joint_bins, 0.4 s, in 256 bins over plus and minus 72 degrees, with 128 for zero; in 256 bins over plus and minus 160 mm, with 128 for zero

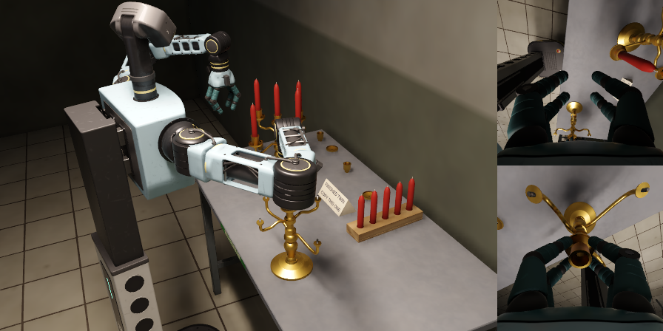R joints 88 70 -94 134 85 -86 -167, 349 -224 1009, -1 0 -100, -63 -77 0, 21, tips 19 -18 131, 19 19 131, -19 19 131, -19 -19 131. L joints 112 63 -95 123 107 -97 -118, 382 217 1140, 0 0 -100, 100 2 0, 32, tips 18 24 131, 19 -24 131, -19 -24 131, -19 24 131. Torso joints 771. Base. Camera -322 -1250 1828, 41 77 -50, 86 -50 -7

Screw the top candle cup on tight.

128 128 128 128 128 128 130 26 128 132 128 128 124 128 128 123 128 128 131 128 128 128 128 128 128 128 128 73 128 128 128 128 128 128 128 128 128 128 128 128 128 128 128 128
